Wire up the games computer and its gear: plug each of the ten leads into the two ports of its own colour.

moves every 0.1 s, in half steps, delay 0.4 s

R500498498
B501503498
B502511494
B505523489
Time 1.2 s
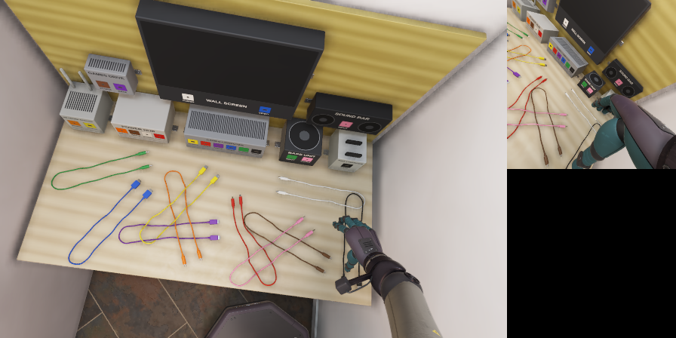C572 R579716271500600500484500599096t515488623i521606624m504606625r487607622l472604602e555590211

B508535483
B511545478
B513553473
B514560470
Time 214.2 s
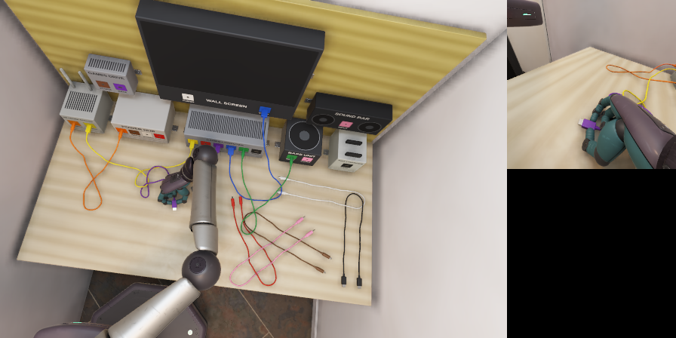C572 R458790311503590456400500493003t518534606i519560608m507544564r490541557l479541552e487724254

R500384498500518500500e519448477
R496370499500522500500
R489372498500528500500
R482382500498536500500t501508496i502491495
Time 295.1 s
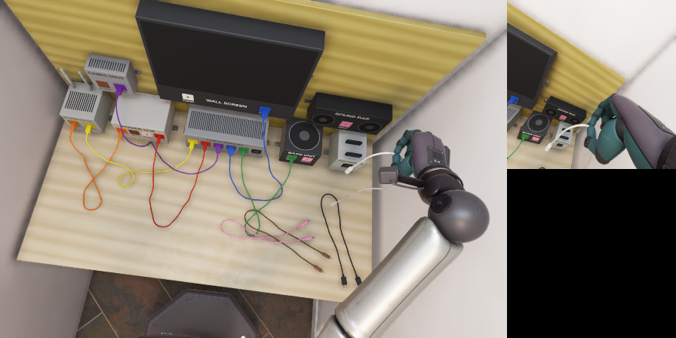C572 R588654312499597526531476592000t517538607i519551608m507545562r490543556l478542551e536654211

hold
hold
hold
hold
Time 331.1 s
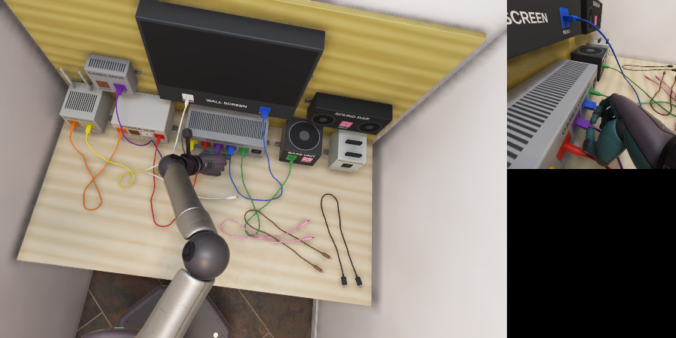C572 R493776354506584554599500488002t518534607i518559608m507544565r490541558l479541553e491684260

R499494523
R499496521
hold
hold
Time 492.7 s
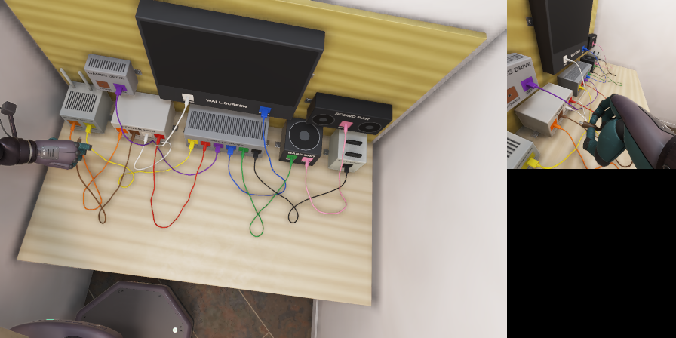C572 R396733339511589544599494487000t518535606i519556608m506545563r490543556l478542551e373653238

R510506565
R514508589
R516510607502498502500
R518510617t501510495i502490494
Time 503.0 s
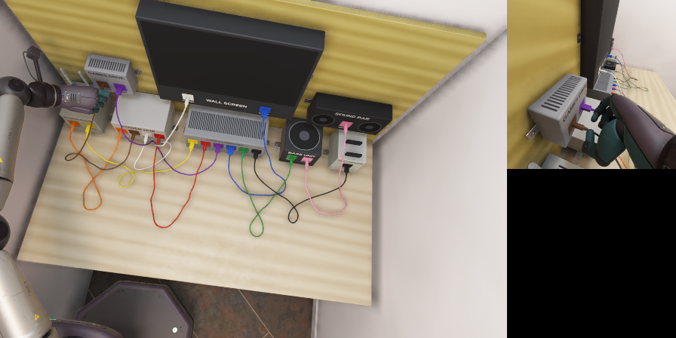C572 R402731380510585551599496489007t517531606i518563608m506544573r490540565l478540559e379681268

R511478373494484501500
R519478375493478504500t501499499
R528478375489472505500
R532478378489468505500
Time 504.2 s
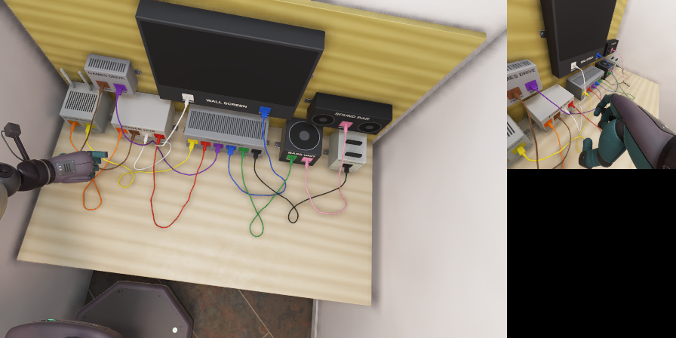C572 R407721325492590543598499520028t516517607i516577607m506543574r490540566l478539559e390638217

hold
hold
hold
hold
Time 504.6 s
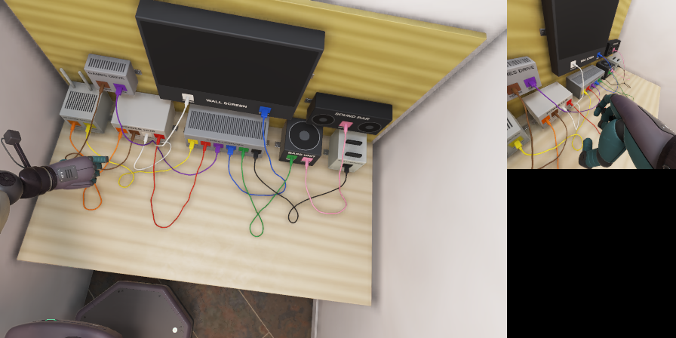C572 R408721322491591541597500523028t516517607i516577607m506543574r490540566l478539559e394636213

hold
hold
hold
hold
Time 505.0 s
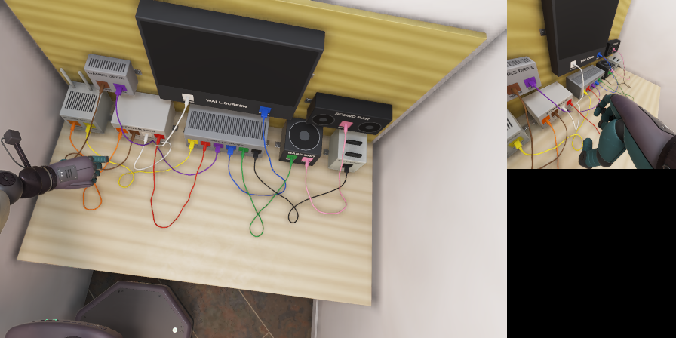C572 R408721322491591541597500523028t516517607i516577607m506543574r490540566l478539559e394636213

hold
hold
hold
hold
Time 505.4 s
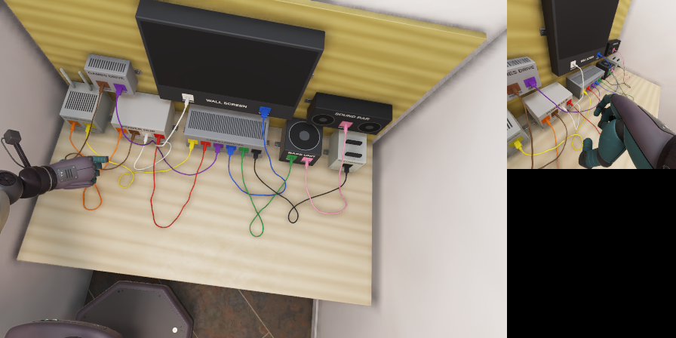C572 R408721322491591541597500523028t516517607i516577607m506543574r490540566l478539559e394636213

done
